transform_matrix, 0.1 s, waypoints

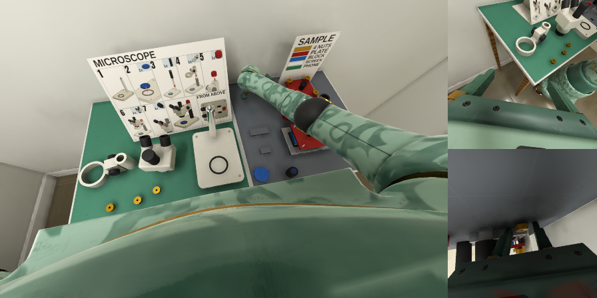R 620 -343 18, 26 -71 -65, 94 34 1, 42. L 201 590 148, 53 -52 -67, -71 -71 -1, 110. Base. Camera 121 -11 575, 39 -8 -92, -19 -98 0
right matrix: -0.215 0.941 0.260 0.620 0.618 0.337 -0.710 -0.343 -0.756 0.008 -0.654 0.018; gripper: 0.042
left matrix: 0.469 -0.706 0.531 0.201 -0.474 -0.708 -0.523 0.590 0.745 -0.007 -0.667 0.148; gripper: 0.110
base: 0.000 0.000 0.000

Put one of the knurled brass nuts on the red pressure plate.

right matrix: -0.214 0.941 0.263 0.620 0.619 0.339 -0.709 -0.343 -0.756 0.011 -0.655 0.017; gripper: 0.002
left matrix: 0.463 -0.710 0.530 0.202 -0.483 -0.704 -0.521 0.590 0.743 -0.015 -0.669 0.148
